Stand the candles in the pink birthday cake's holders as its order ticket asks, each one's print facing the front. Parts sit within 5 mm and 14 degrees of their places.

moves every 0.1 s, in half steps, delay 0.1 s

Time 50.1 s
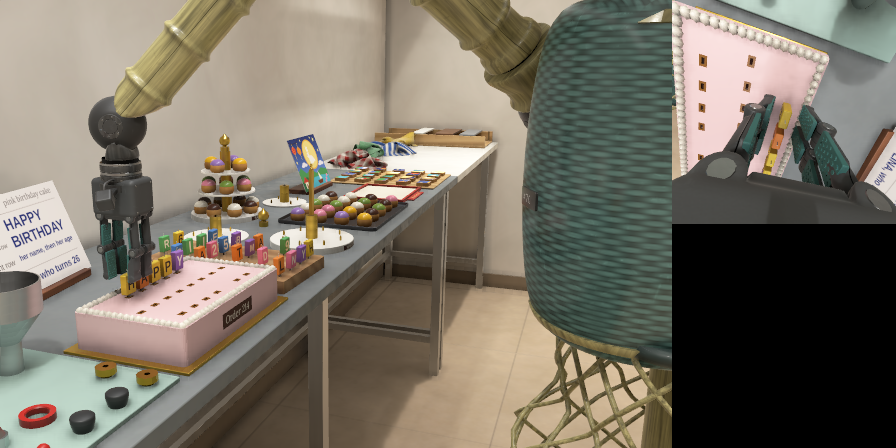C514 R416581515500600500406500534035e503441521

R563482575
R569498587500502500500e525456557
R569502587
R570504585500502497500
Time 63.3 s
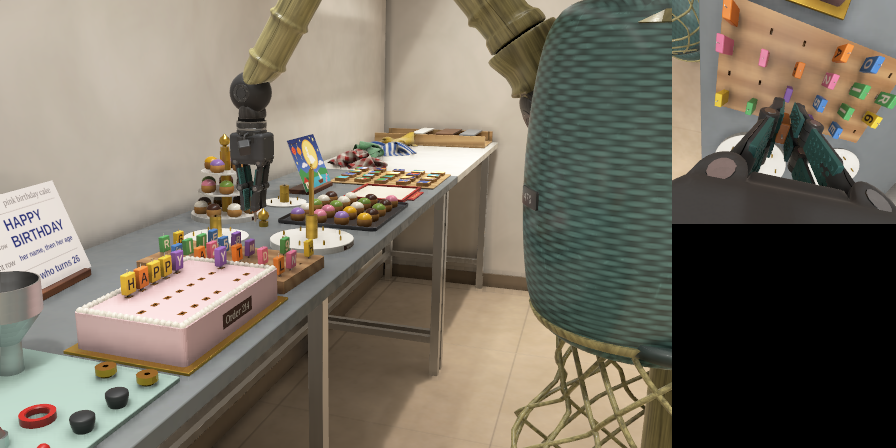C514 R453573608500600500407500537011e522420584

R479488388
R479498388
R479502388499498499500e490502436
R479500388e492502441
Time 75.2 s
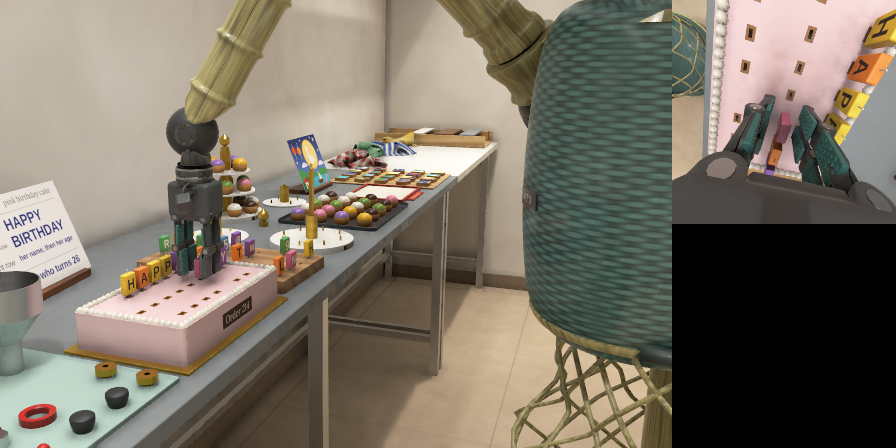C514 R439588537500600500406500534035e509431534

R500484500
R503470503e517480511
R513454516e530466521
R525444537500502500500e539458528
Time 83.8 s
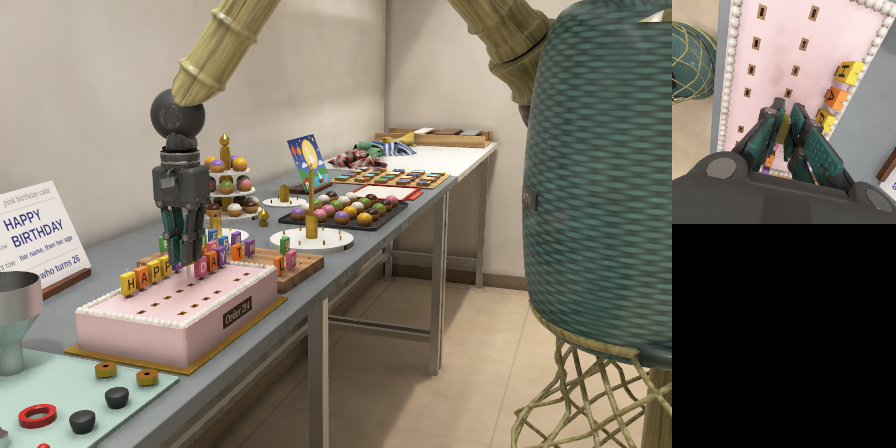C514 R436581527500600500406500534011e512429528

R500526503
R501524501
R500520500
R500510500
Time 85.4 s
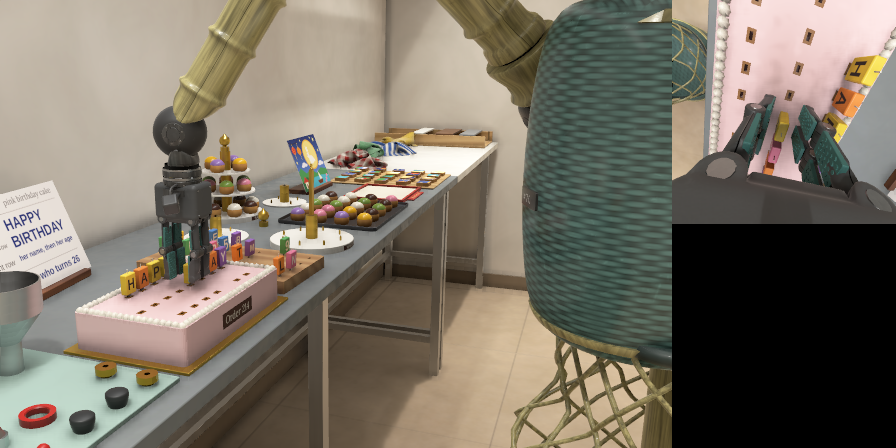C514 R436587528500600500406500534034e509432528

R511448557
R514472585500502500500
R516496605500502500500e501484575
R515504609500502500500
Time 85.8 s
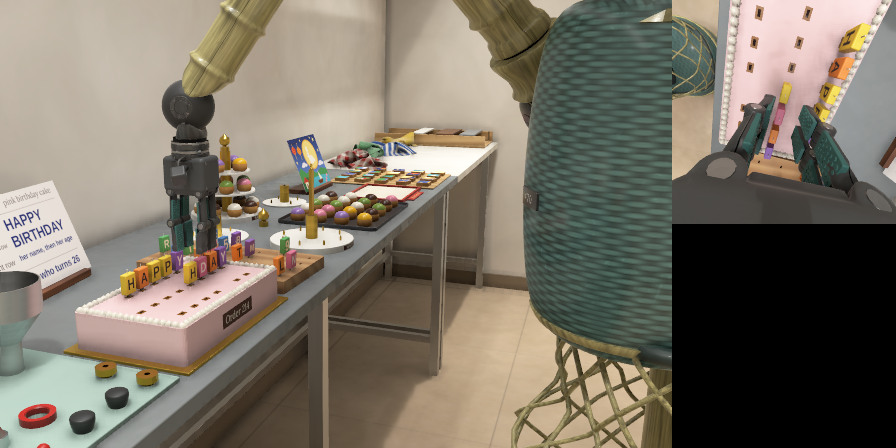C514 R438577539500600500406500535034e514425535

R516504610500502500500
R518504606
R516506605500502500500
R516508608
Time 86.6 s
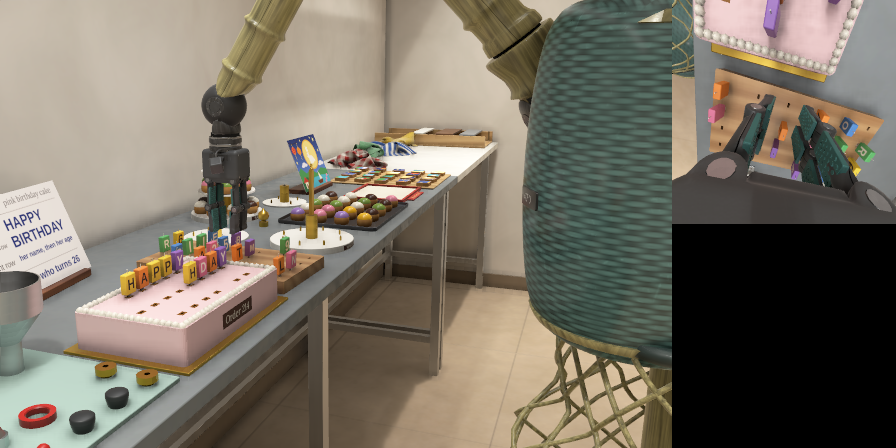C514 R445581585500600499407500537034e514424568

R505528537
R503522520
R501512510
R501504504
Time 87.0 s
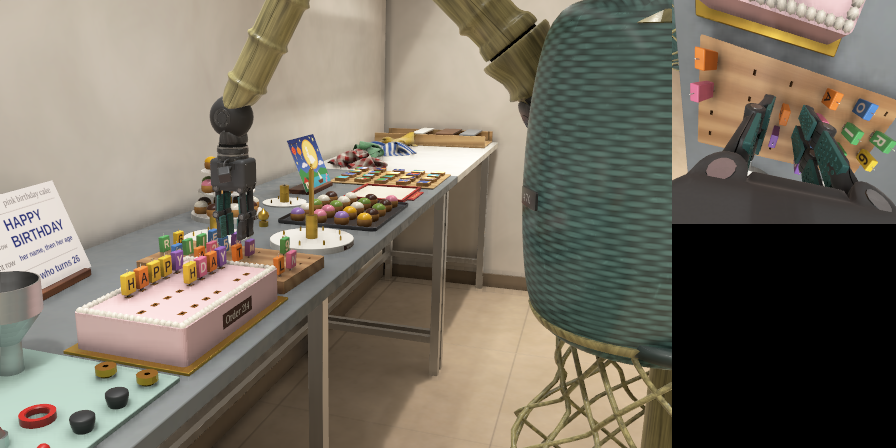C514 R446587594500600499407500537034e511428575

hold
R501500499
hold
hold
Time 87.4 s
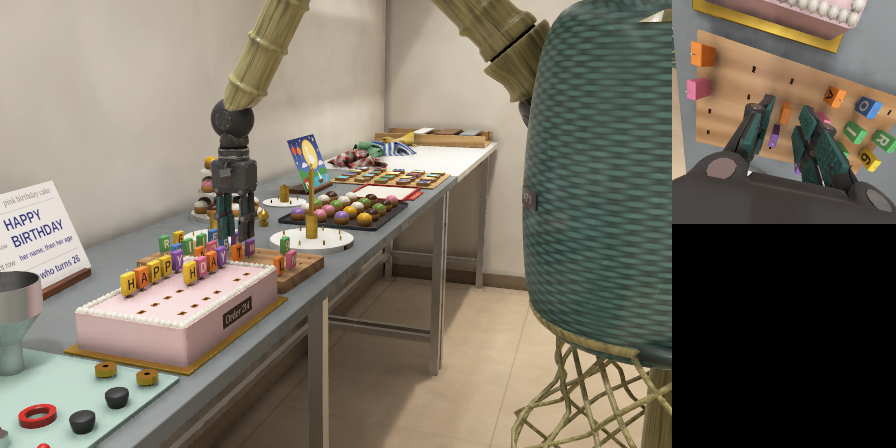C514 R446587595500600500407500537034e511428575

hold
R500498497
hold
hold
hold
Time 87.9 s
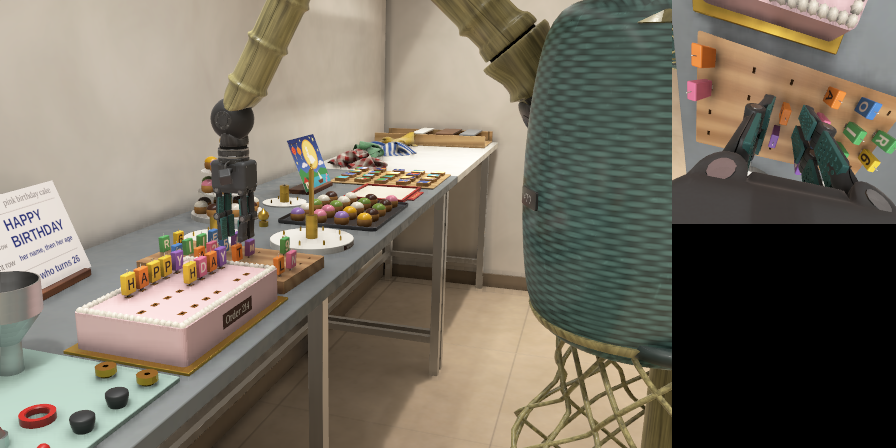C514 R446587595500600500407500537034e511428575

R499516499
R499532499
R499540499
R500540500
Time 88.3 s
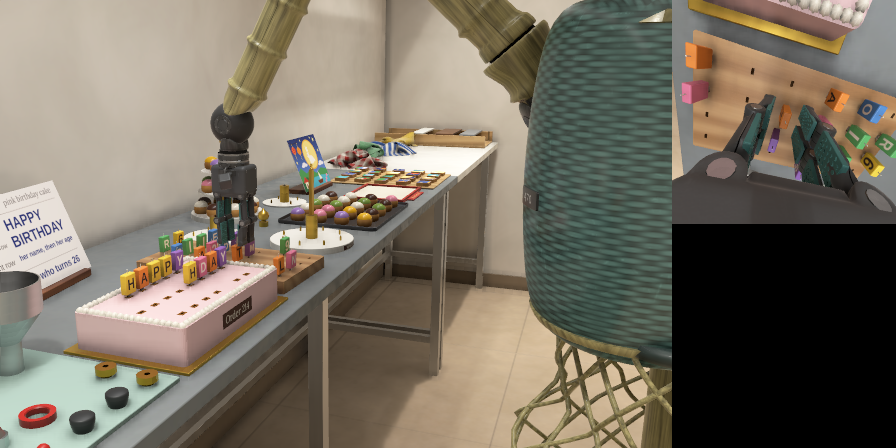C514 R446591594500600500407500537034e508430575

R500530500
R500518500
R501508499
hold
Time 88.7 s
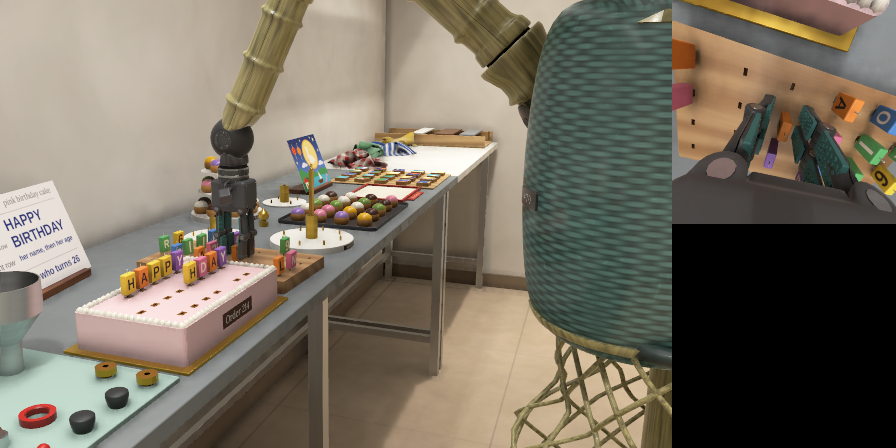C514 R446597595500600500407500538034e505435576

hold
R500498500500500500466
hold
hold
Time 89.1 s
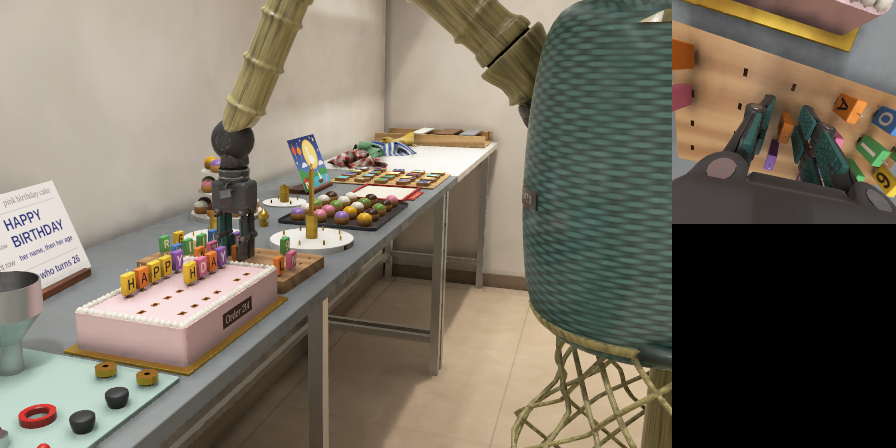C514 R446598594500600500407500538028e505435576

hold
R501498499
R501486499
R500466500
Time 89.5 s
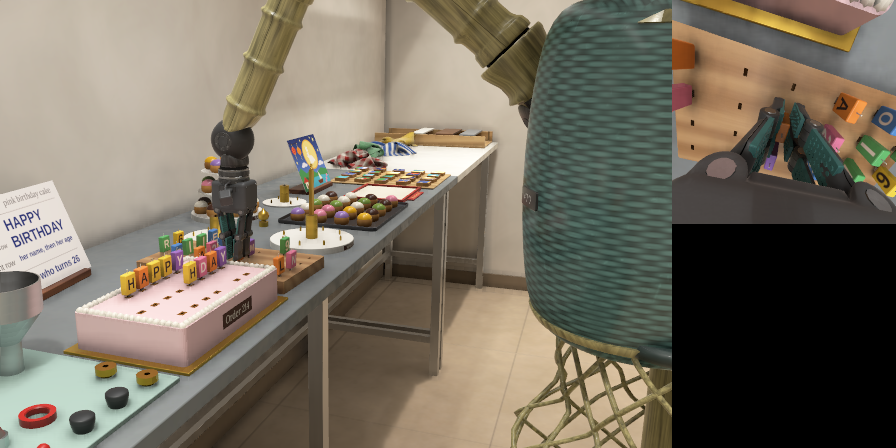C514 R446597594500600500407500538011e505435576

R500438497
R501418493e547450488
R499408476e552446476
R495412458500498500500
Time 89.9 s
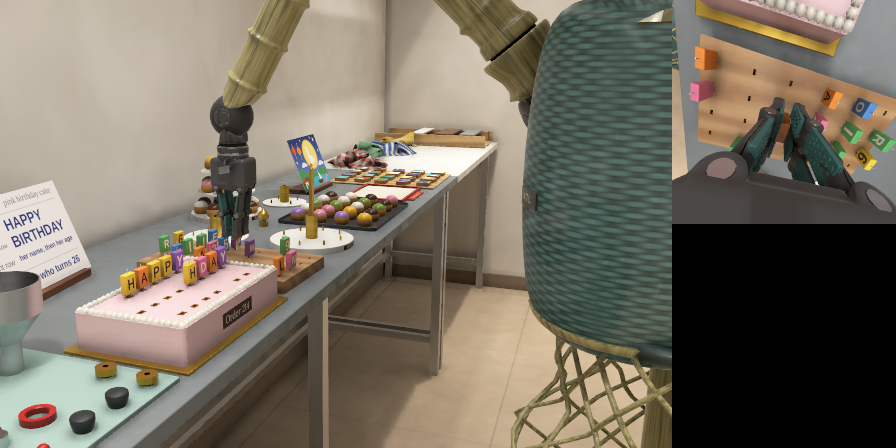C514 R446583594500600500407500538011e511427574

R489432432
R483458409
R481482398
R481494395500498500500
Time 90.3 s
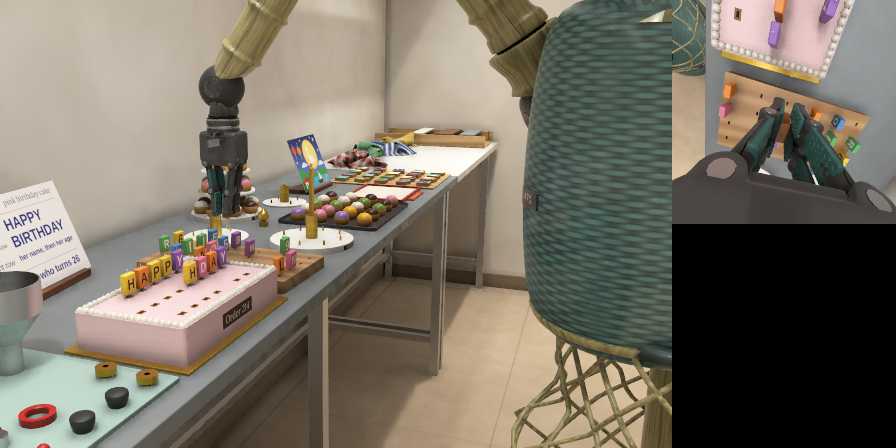C514 R444571580500600500407500537011e519419562

R481500395e495504441
R482500397
R481500395
R481502395499498501500
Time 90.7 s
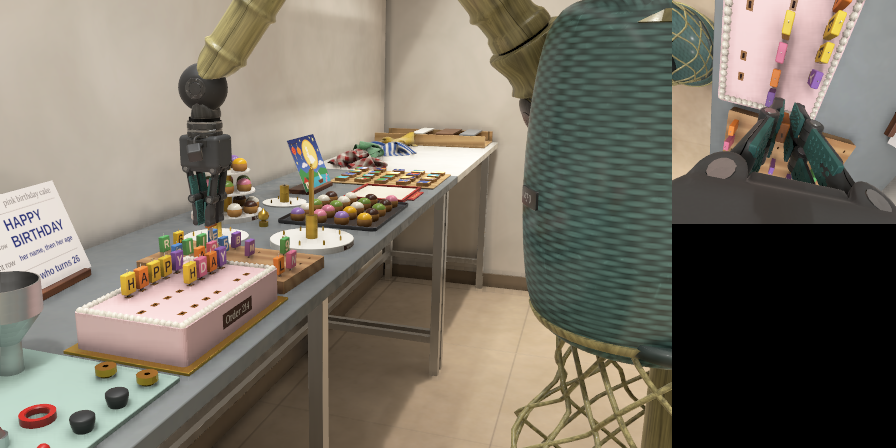C514 R439571555500600500407500536011e518420547

R482502397
R484500404500498500500
R485498414
R486500424e500512463
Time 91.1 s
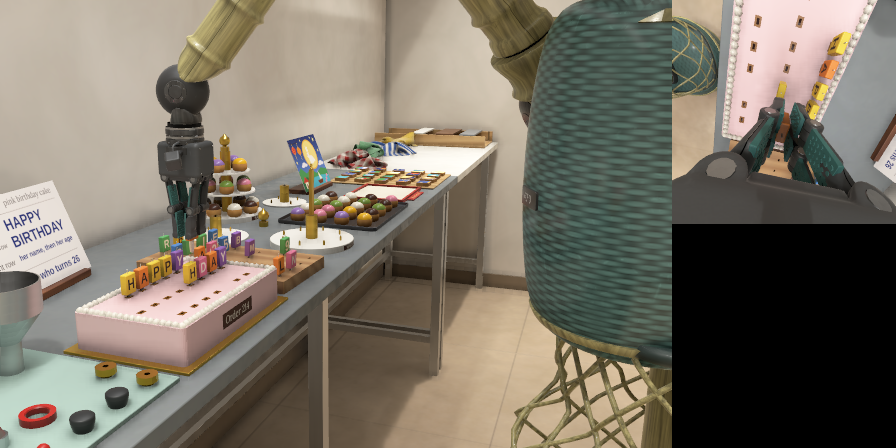C514 R436571534500600501406500534011e517423532

R489500438e499510476
R493500453e499508479
R495500469e500504483
R497500477e500504489
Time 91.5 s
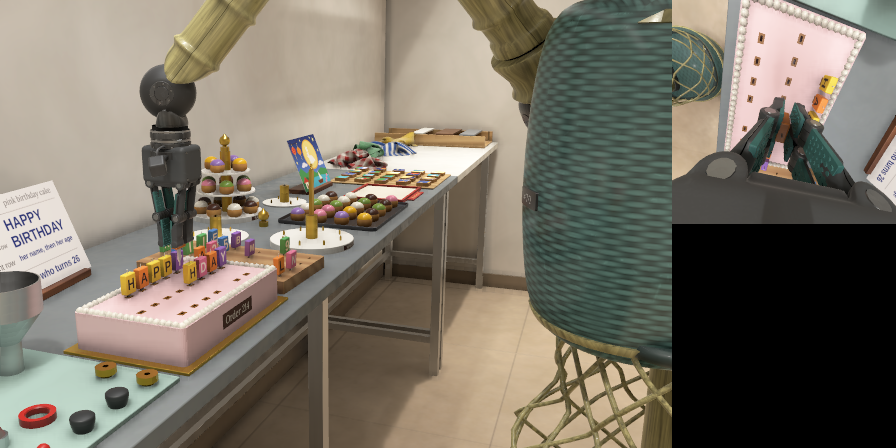C514 R433571521500600500406500534011e517425525

Re500502494
R500500497499498501500
hold
R500500500500500500500
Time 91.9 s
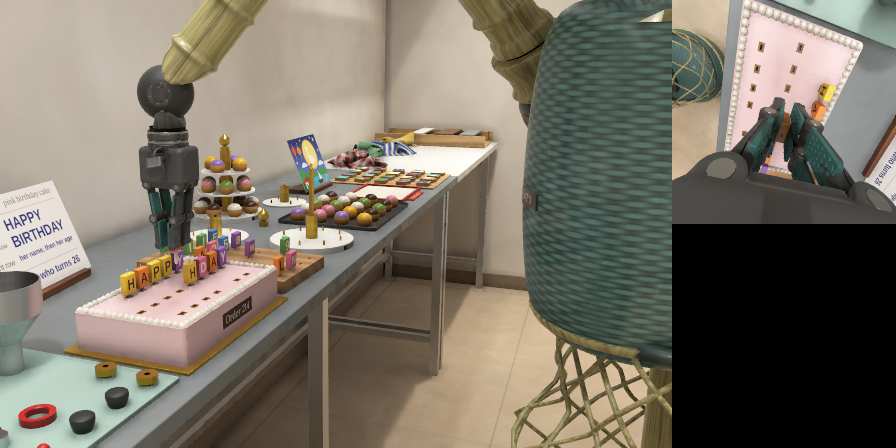C514 R433571519499600500406500534011e517426523

R500502500
R500516500
R499532499
R499542499
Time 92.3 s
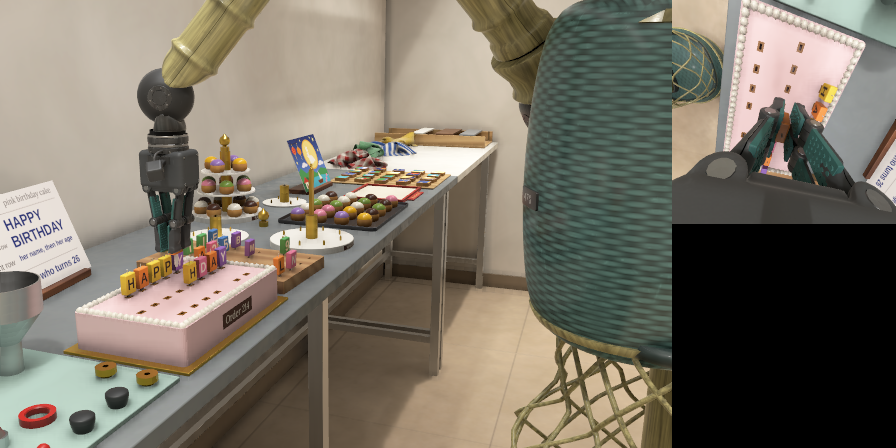C514 R433574519500600500406500534011e516426523

R500540500
R501534501
R503526503
R501524504
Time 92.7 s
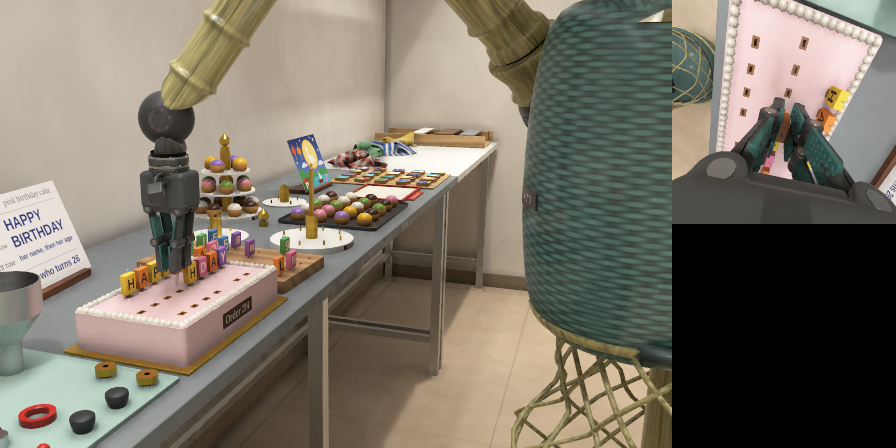C514 R433582519500600500406500534011e512431523

R501526501
R501524501
R500522500
R500512500
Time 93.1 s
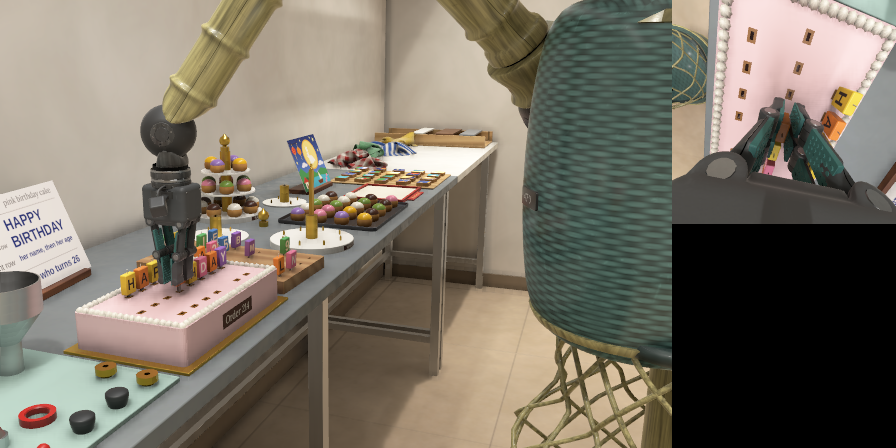C514 R433586520500600500406500534011e509434522

hold
hold
R500500497500500500523
hold
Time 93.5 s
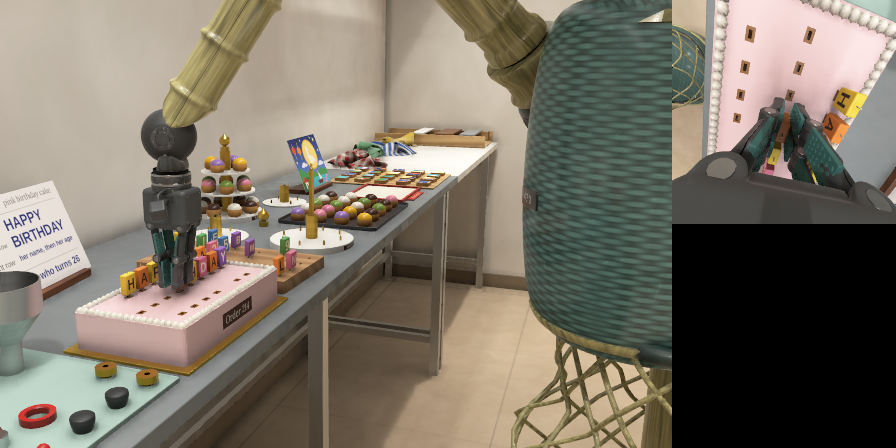C514 R433588520500600500406500534011e508435523

R500500500
hold
R500490500
R501476499
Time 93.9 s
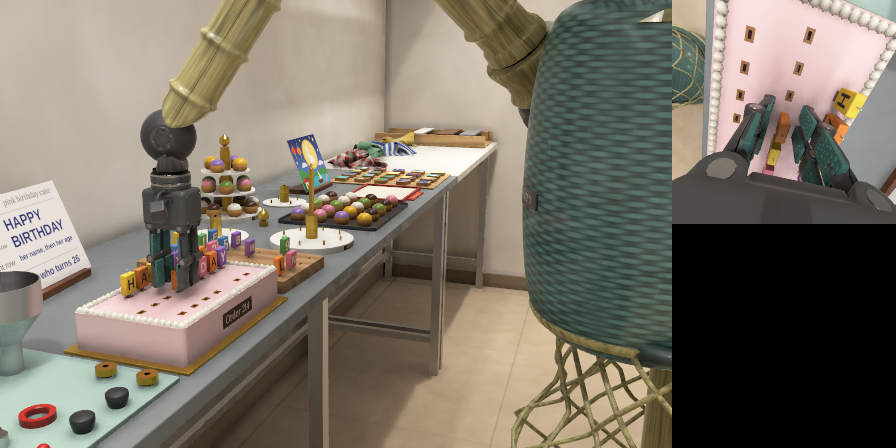C514 R433588520500600500406500534035e508435523

R497460511
R491446534
R481450564500502500500
R471474590
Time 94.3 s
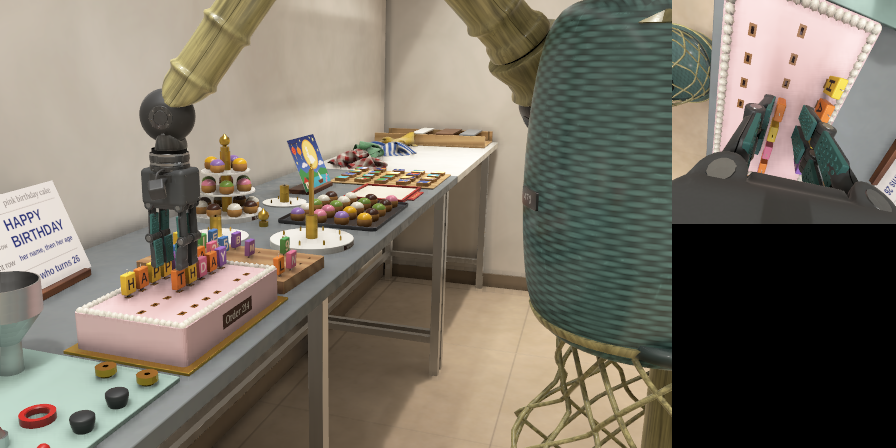C514 R432579525499600500406500534035e512430525

R466496604e474506573
R463504610500502500500e470512578
R464504609e473516572
R466502607500502500500e474518568
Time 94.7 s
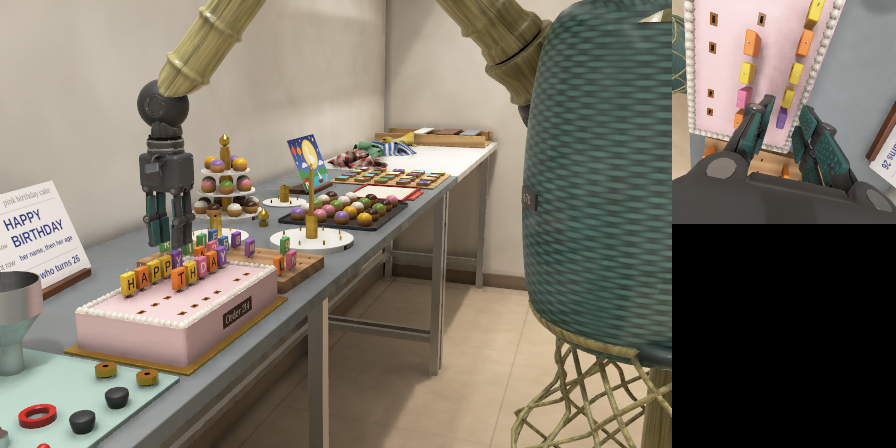C514 R424578547500600499406500535035e508430539

R466502607e476520566
R466504607e476520566
R464504609501502501500e478522566
R467502609e480526565
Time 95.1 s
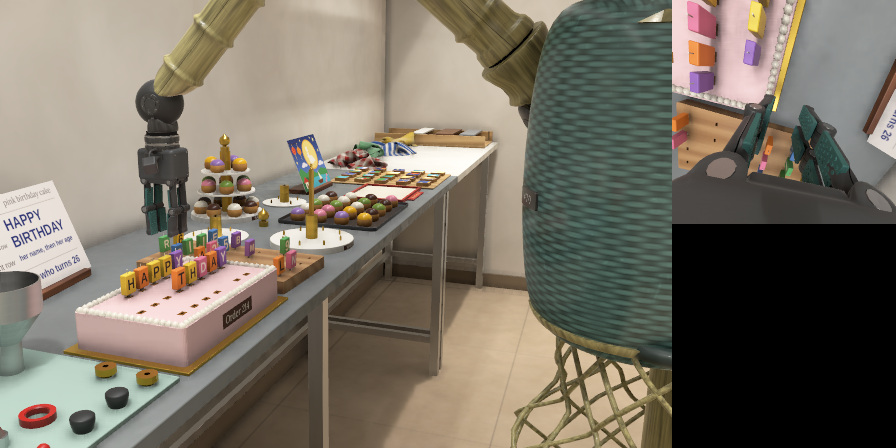C514 R417578571500600499407500536035e503434555

R466504607503502500500e480530565
R466504607e480532565
R466510602500502500500e480536562
R470516595
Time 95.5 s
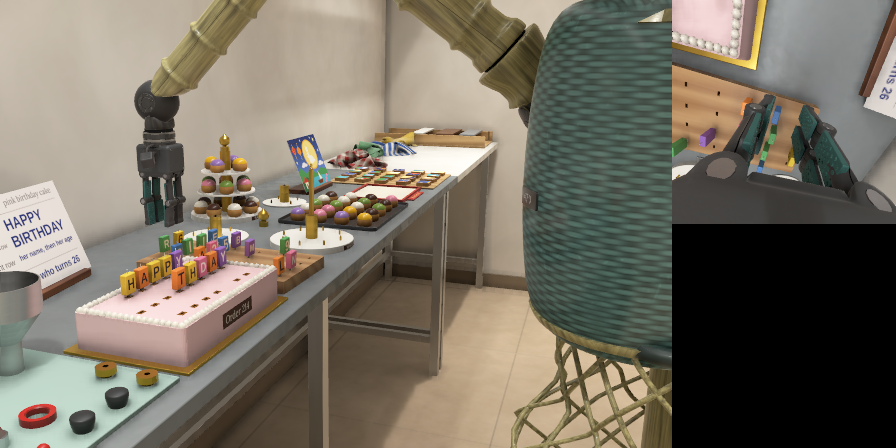C514 R409579594500600500407500537035e498441569

R474524579
R480528559
R486528540
R491522523
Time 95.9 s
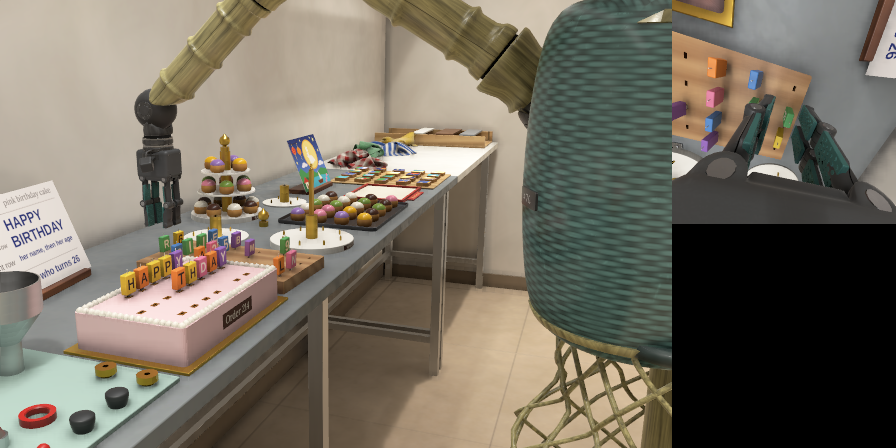C514 R404585610501600499408501538035e494449580

R497514511
R500504503
hold
hold
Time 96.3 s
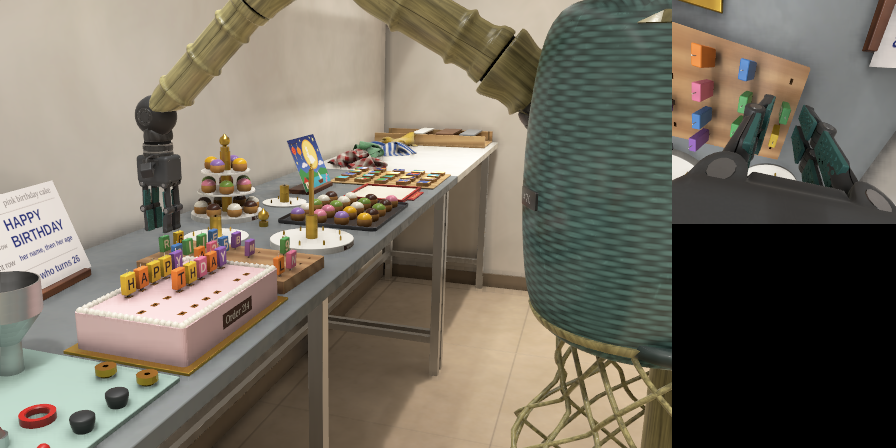C514 R403587612500600500408500538035e492453583

hold
R500516500
R501532499
R501542499
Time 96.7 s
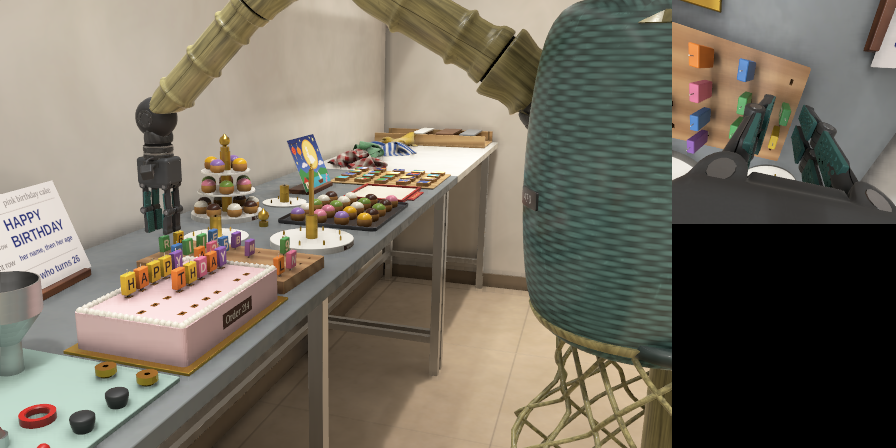C514 R403590612500600500408500538035e492453582

R500540500
R500530500
R501520499
R500508497
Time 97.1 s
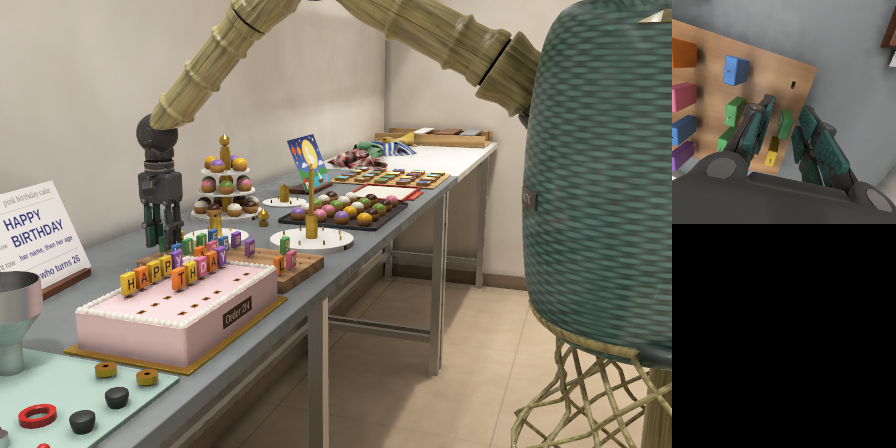C514 R403597613500600500408500538035e489458583

hold
hold
R501498499500500500466
hold
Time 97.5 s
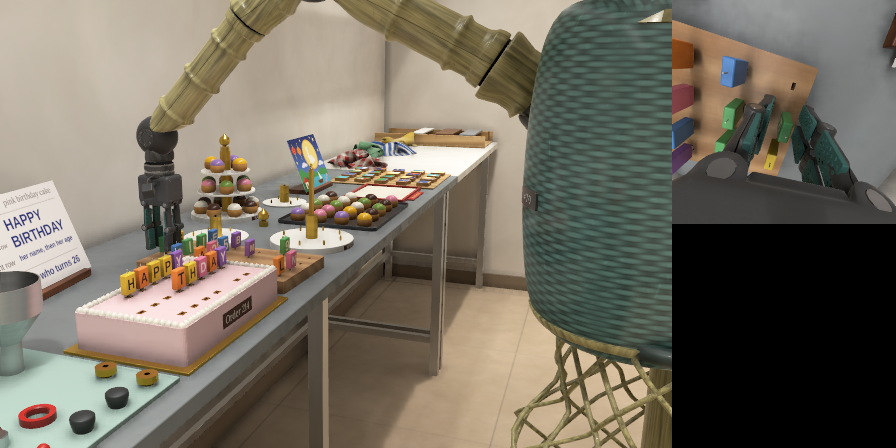C514 R403598612500600500408500538034e489459583

hold
hold
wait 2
R501490499
R501476499
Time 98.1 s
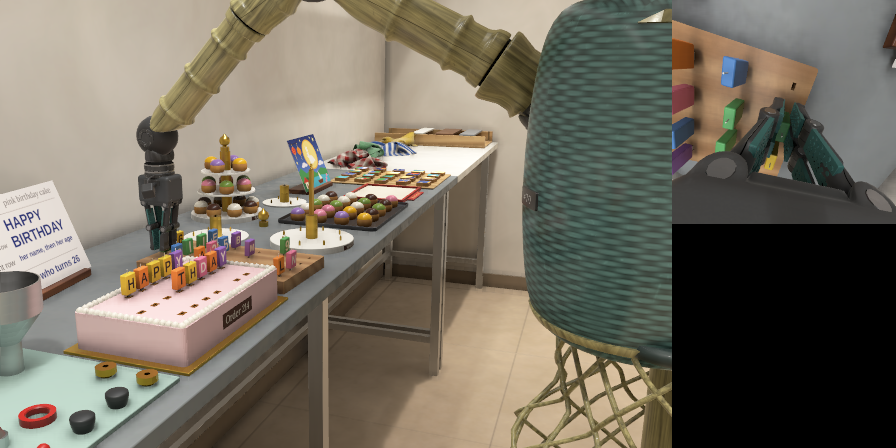C514 R403598612500600500408500538011e489459583

R501450499
R503422497500498500500e527454499
R504406484e535442490
R510404465e537436475
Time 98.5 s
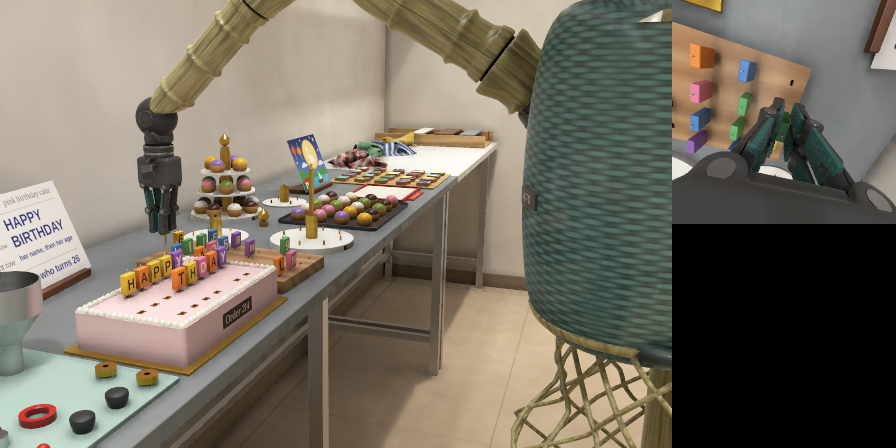C514 R404586612500600500407500537011e493453582

R517420441e533440456
R523446415e529448444
R527474400501498499500e523460438
R527490394e517468435
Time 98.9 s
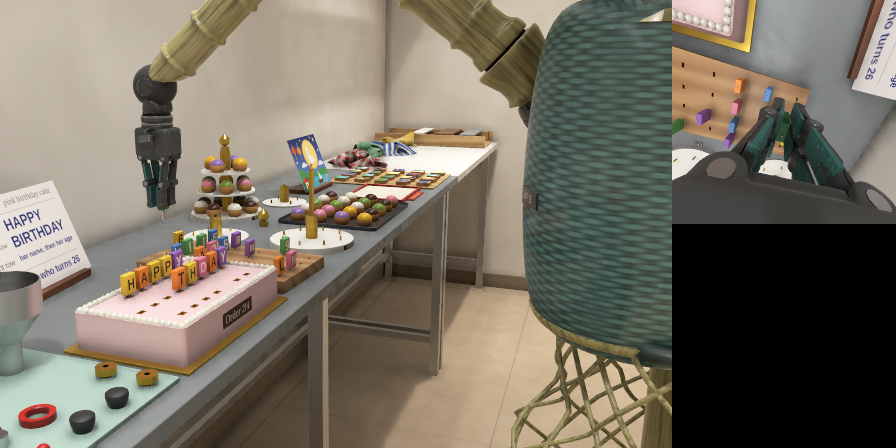C514 R407572600500600500407500537011e500440574

R527500391
R529500393
R529502393499498499500
R529500393
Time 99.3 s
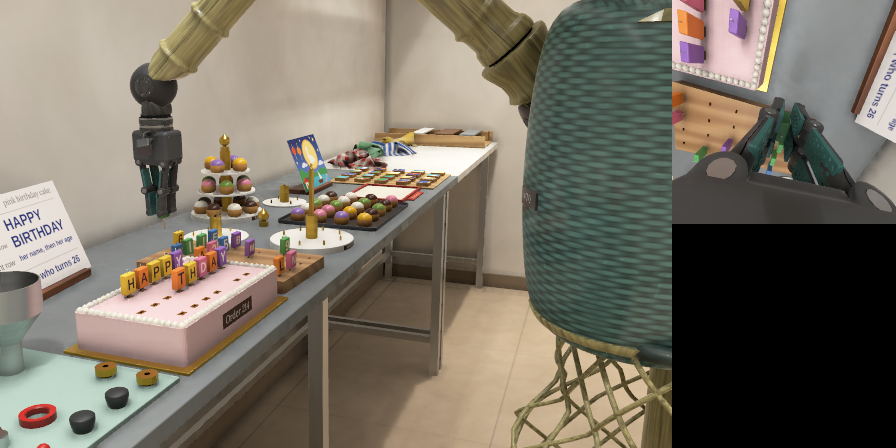C514 R414571574500600501407500536011e503434559

R529500393
R529500393499498501500
R529500393e520488441
R529500393e522490442
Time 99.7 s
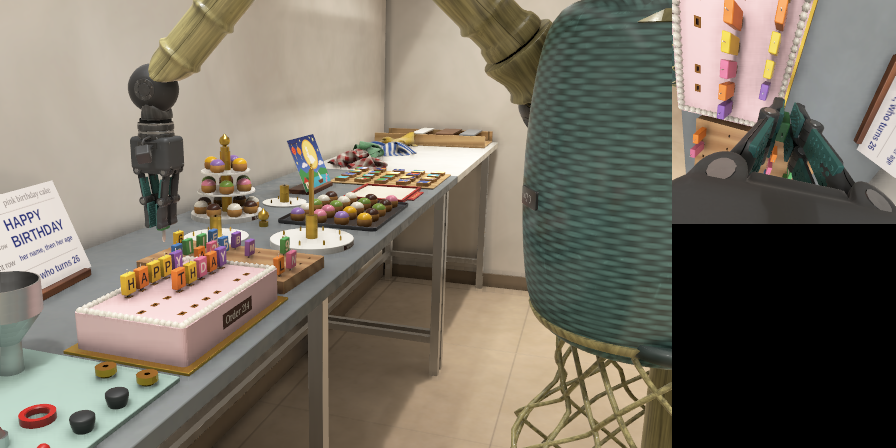C514 R420571551500600500406500535011e507430544

R527500394e520494438
R527500397e522496436
R525500403500498500500e522496442
R522500414
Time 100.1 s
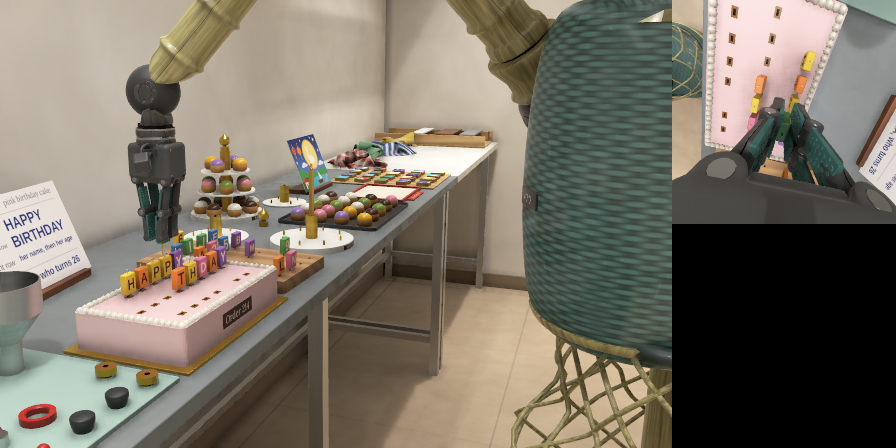C514 R425571528500600500406500535011e512428530

R519500431
R516500442
R512500458
R509500472e501498499
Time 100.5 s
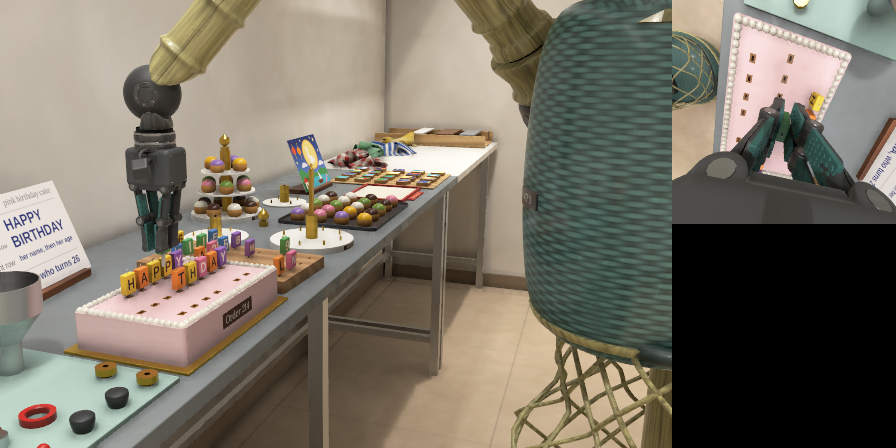C514 R429571514500600500406500534011e516428520

R504500484e499498510
hold
hold
R501498499
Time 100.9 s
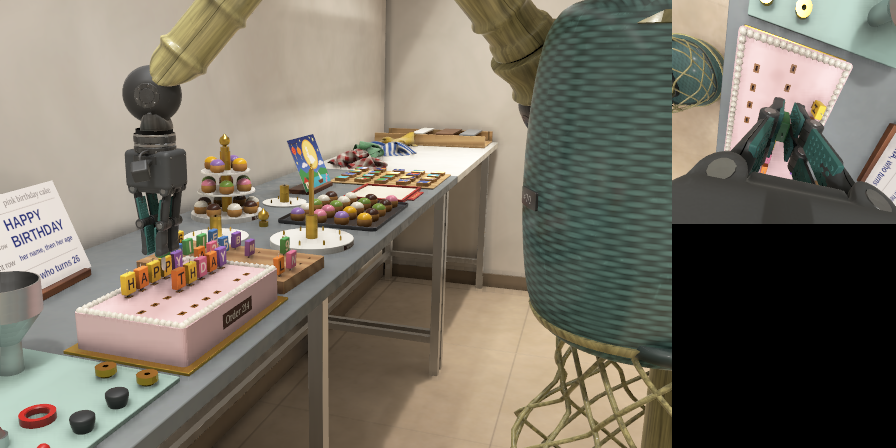C514 R430571511500600500406500534011e516428520

hold
R500508500
R500526500
R500538500
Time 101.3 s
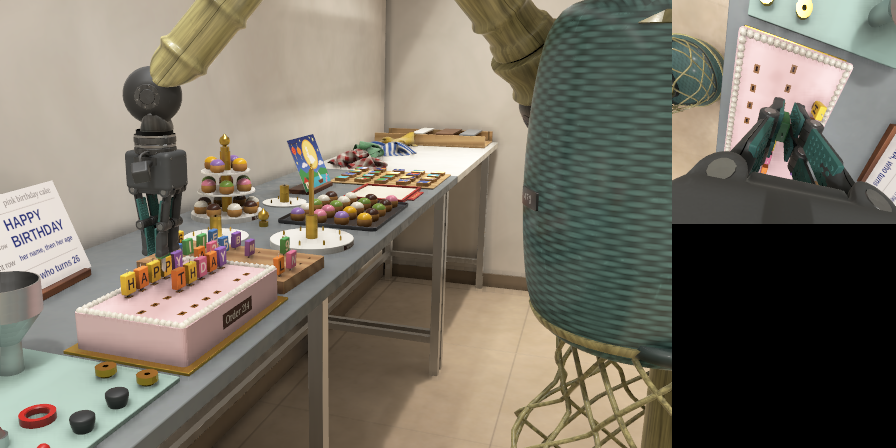C514 R430572511500600500406500534011e516428520

R500542500
R501536501
R503530503
R501526504
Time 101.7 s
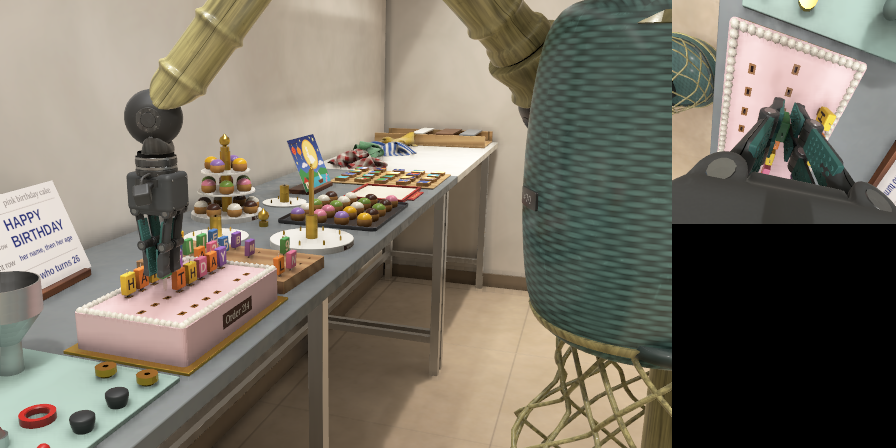C514 R430581511500600500406500534011e512432519

R500526503
R501524501
R500522500
R500516500
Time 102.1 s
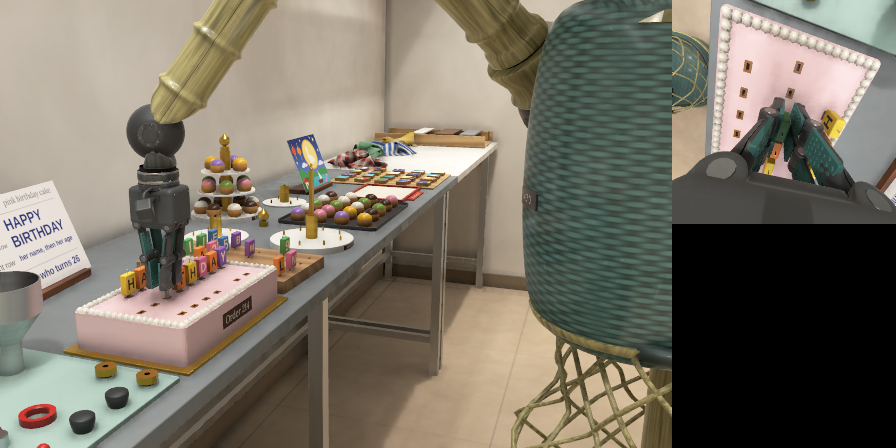C514 R430586512500600500406500534012e509435519

R500508500
hold
hold
hold
